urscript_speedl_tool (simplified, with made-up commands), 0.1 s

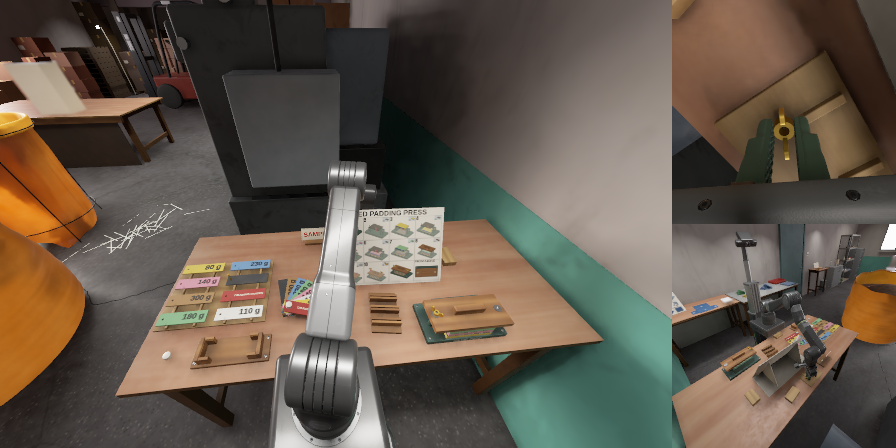R 134 735 816, 0 100 0, -41 0 -91, 16. Base. Camera 763, 0 64 77, 100 0 0

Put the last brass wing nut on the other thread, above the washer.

speedl(in_tool([0.002, -0.001, -0.069, 0.00, 0.00, 0.00]), a=5)
rq_move(254)
set_base([0.000, 0.000, 0.00])
